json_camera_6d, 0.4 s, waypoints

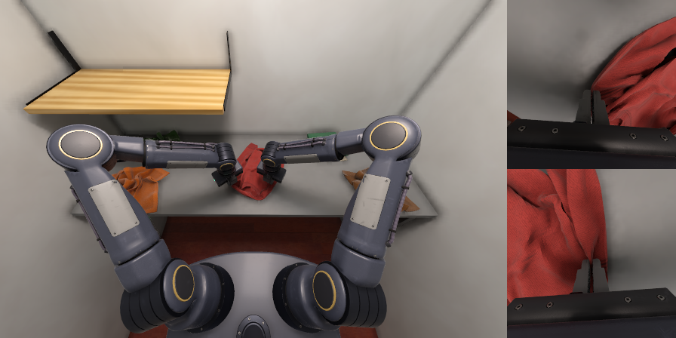R 77 54 773, 5 47 88, 88 40 -26, 4. L -103 56 735, -5 43 90, 82 -50 28, 2. Base. Head 0 52. Camera 1468, 0 -61 -79
{"right": {"position": [0.077, 0.054, 0.773], "rotation": [0.472, -0.788, 0.395, 0.880, 0.395, -0.264], "gripper": 0.004}, "left": {"position": [-0.103, 0.056, 0.735], "rotation": [-0.570, -0.754, 0.326, 0.820, -0.500, 0.277], "gripper": 0.002}, "base": [0.000, 0.000, 0.000], "head": [0.000, 0.908]}

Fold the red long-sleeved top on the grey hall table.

{"right": {"position": [0.083, 0.042, 0.756], "rotation": [0.472, -0.789, 0.393, 0.880, 0.396, -0.263], "gripper": 0.007}, "left": {"position": [-0.103, 0.056, 0.735], "rotation": [-0.571, -0.754, 0.326, 0.820, -0.500, 0.278], "gripper": 0.000}, "base": [0.000, 0.000, 0.000], "head": [0.002, 0.906]}
